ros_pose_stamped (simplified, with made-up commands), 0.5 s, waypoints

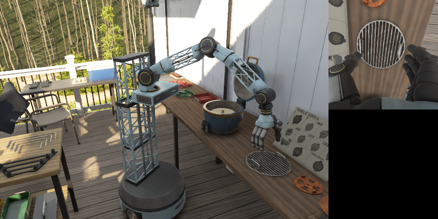R 939 -18 159, 17 -3 -99, -53 -84 -7, 124, tips 0 -75 176, 30 73 178, 0 72 178, -30 73 178. Base. Camera 1161 -1333 894, -55 74 -38, 82 57 -5
pose: {position: {x: 0.9394, y: -0.0184, z: 0.1591}, orientation: {x: -0.956, y: 0.279, z: -0.085, w: 0.011}}
gripper: {position: 0.1236}
thumb: {thumb_x: 0.0000, thumb_y: -0.0746, thumb_z: 0.1760}
index: {index_x: 0.0303, index_y: 0.0725, index_z: 0.1785}
middle: {middle_x: 0.0000, middle_y: 0.0723, middle_z: 0.1783}
ring: {ring_x: -0.0303, ring_y: 0.0730, ring_z: 0.1782}
base: {forward: 0.0000, left: 0.0000, turn_left: 0.000}

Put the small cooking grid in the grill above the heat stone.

pose: {position: {x: 0.9521, y: 0.0062, z: 0.1158}, orientation: {x: -0.952, y: 0.307, z: -0.003, w: -0.003}}
gripper: {position: 0.1240}
thumb: {thumb_x: 0.0000, thumb_y: -0.0750, thumb_z: 0.1759}
index: {index_x: 0.0303, index_y: 0.0716, index_z: 0.1777}
middle: {middle_x: 0.0000, middle_y: 0.0729, middle_z: 0.1787}
ring: {ring_x: -0.0303, ring_y: 0.0729, ring_z: 0.1783}
